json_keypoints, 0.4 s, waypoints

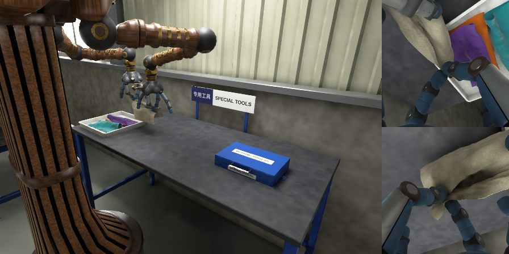R 526 24 164, 4 1 -100, 94 34 5, 0, tips 0 -10 175, 116 0 177, 0 10 174, -116 0 177. L 514 213 200, 5 1 -100, -97 -24 -5, 0, tips 0 7 175, 116 0 177, -1 -10 172, -116 0 177. Base. Camera -353 -1090 579, 69 63 -36, 68 -74 1
{"right": {"points": [520.4, 23.2, 283.8, 516.4, 21.0, 163.5, 535.2, 27.8, 164.4], "thumb": [0.0, -9.5, 174.8], "index": [115.6, 0.0, 176.7], "middle": [0.3, 9.9, 174.0], "ring": [-116.1, 0.0, 176.6]}, "left": {"points": [507.9, 212.3, 320.4, 504.1, 210.6, 200.0, 523.5, 215.4, 201.0], "thumb": [0.0, 6.7, 174.9], "index": [115.8, 0.0, 176.9], "middle": [-0.7, -9.6, 172.3], "ring": [-115.9, 0.0, 177.1]}, "base": [0.0, 0.0, 0.000]}

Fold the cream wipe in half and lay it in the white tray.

{"right": {"points": [483.5, 105.8, 283.3, 480.9, 104.5, 162.9, 499.6, 111.3, 164.1], "thumb": [0.0, 7.8, 162.7], "index": [116.1, 0.0, 176.2], "middle": [0.3, -16.2, 154.5], "ring": [-116.2, 0.0, 176.2]}, "left": {"points": [472.8, 295.7, 319.5, 469.9, 294.3, 199.1, 489.3, 299.0, 200.3], "thumb": [0.0, -11.4, 161.8], "index": [115.7, 0.0, 177.0], "middle": [0.3, 11.9, 157.1], "ring": [-115.8, 0.0, 177.2]}, "base": [0.0, 0.1, 0.000]}
